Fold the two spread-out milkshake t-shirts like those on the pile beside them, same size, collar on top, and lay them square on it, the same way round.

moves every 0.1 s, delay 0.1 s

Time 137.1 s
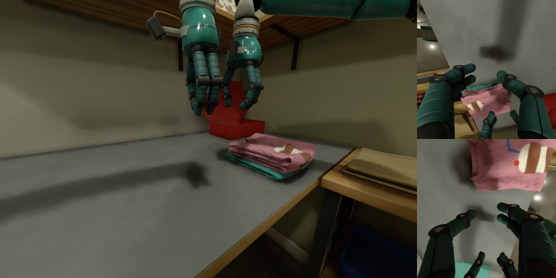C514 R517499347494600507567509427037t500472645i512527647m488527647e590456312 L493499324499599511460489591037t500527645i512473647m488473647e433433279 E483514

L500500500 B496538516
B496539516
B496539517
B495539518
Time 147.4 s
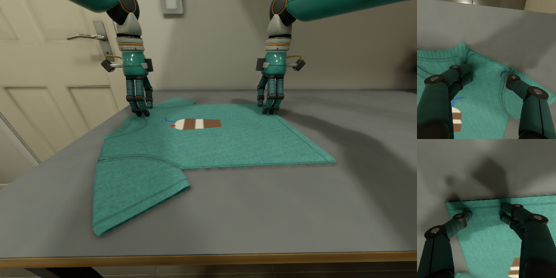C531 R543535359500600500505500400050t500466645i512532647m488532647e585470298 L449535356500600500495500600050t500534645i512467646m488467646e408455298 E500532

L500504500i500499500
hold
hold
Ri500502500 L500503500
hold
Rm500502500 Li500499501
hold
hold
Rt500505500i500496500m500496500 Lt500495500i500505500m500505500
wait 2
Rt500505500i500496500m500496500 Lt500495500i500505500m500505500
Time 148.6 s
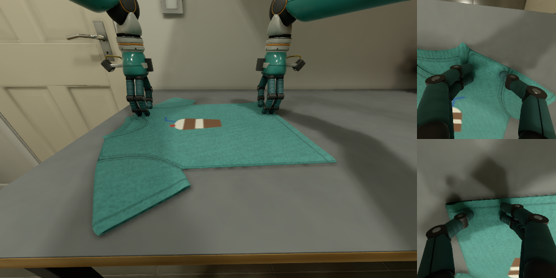C531 R542535359500600500505500400045t500469645i512531646m488531646e585470298 L449535356500600500495500600045t500531645i512469647m488469647e408455298 E500532

Rt500505500i500496500m500496500 Lt500495500i500505500m500505500
Rt500505500m500496500 Lt500495500i500505500
R501504501t500505500i500496500m500496500 Lt500495500i500505500m500505500
Rt500505500i500496500m500496500 L499504500t500495500i500505500m500505500
Rt500505500m500496501 Lt500495500i500505500m500505500
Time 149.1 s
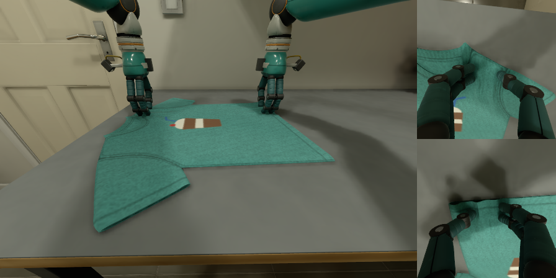C531 R542535359500600500505500400038t500473646i512529646m488529646e585470298 L449535356500600500495500600037t500527646i512473647m488473647e408455298 E500532

Rt500505500i500496501m500496501 Lt500495500i500505500m500505500
Rt500506500i500496501m500495500 Lt500495500i500505500m500505500
Rt500506500i500496500m500494500 Lt500494500i500505500m500506500
Rt500506500i500494500m500494500 Lt500494500i500506500m500506500
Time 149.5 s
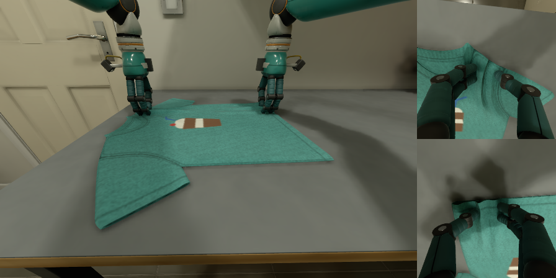C531 R542535359500600500505500400031t500478646i512527647m488527647e585470298 L449535356500600500495500600029t500522646i512476647m488476647e408455298 E500532

R500504501t500506500m500494500 Lt500494500i500506500m500506500
Rt500506500m500494500 Lt500494500i500506500m500506500
Rt500506500i500494500m500494500 Lt500494500i500506500m500506500
Rt500506499i500494499m500493499 L499504500t500494499i500506499m500507499
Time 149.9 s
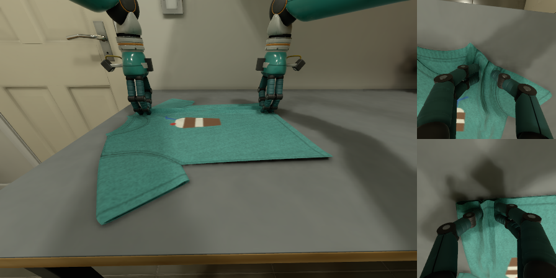C531 R542535359500600500505500400022t500484646i512523647m488523647e585470298 L449534356500600500495500600020t500517646i512480647m488480647e408455298 E500532

R501504501t500507499i500494499m500493499 Lt500493499i500507499m500507499
Rt500506499i500494499m500493499 Lt500493499i500506499m500507499
R501503500t500505500i500495500m500494500 L500503501i500505500m500506500
R501503500t500505500i500496500m500495500 L500503500t500495500i500505500m500506500
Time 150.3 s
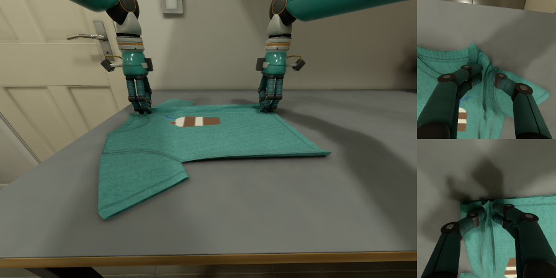C531 R542535359500600500505500400010t500490646i512518646m488517647e585470298 L449534356500600500495500600008t500511646i512486647m488485647e408455297 E500532

Rt500505500i500496500m500495500 Lt500495500i500505500m500506500
R501504500t500506500i500495500m500494500 L499504500t500495500i500506500m500507499
Rt500506499i500495500 Lt500499499i500506499m500502499
R501505500t500501499i500495500m500494499 Li500507499
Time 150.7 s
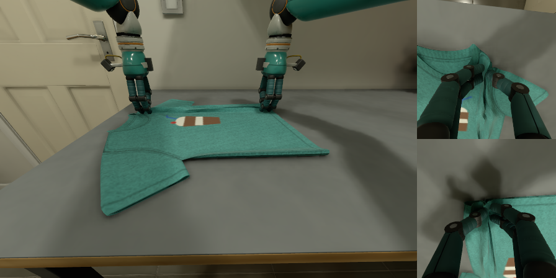C531 R542535359500600500505500400003t500494646i512514647m488513647e585470298 L449534356500600500495500600002t500508647i512489647m488488648e408454297 E500532

Ri500494500m500493499 Li500508499
Ri500493499m500497499 L499504501t500492497i500506497m500507497
Ri500493499 Lt500481491i500513493m500515494
R501504501t500512495i500491496m500491496 Lt500473485i500520489m500522490
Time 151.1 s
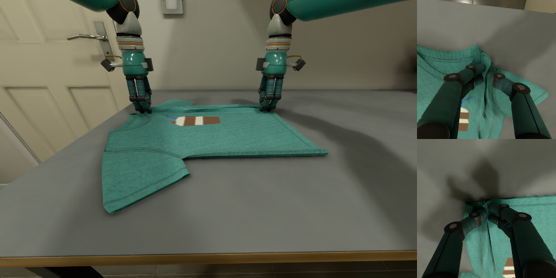C531 R542535359500600500505500400001t500493646i512511647m488510647e585470298 L449534356500600500495500600001t500508646i512491647m488489647e408455298 E500532

Rt500521488i500484492m500484492 Lt500472483i500523488m500523489
Rt500528483i500479489m500478489
Rt500526483
R500504500
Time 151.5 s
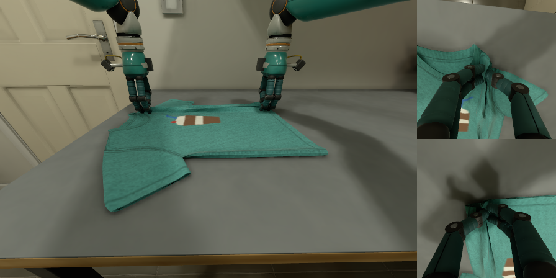C531 R542535359500600500505500400000t500496645i512508646m488508646e585470298 L449534356500600500495500600000t500507645i512490647m488489647e408455298 E500532

L499504500
hold
hold
hold
hold
hold
R500505500 L499505500
hold
R500504500 L499504500
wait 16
R501500500 L499500500500500500500
R501494500501500500500 L499495500501501500500
R501485500 L499486500
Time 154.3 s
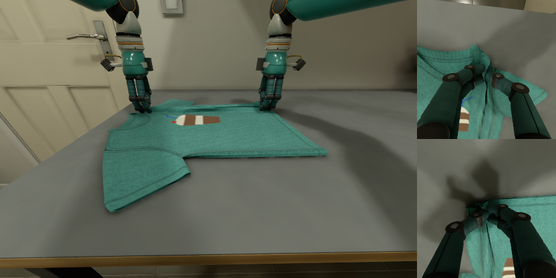C531 R543535359500600500505500400000t500496645i512508646m488508646e585470298 L449534355500600500495500600000t500507645i512490647m488489647e407454297 E500532

R501477500501500500500 L500478500502500500500
R501474500502501500500 L500475501502500500500
R500475500502501500500 L499476501502501500500
R500476500503500500500 L499476502504501500500
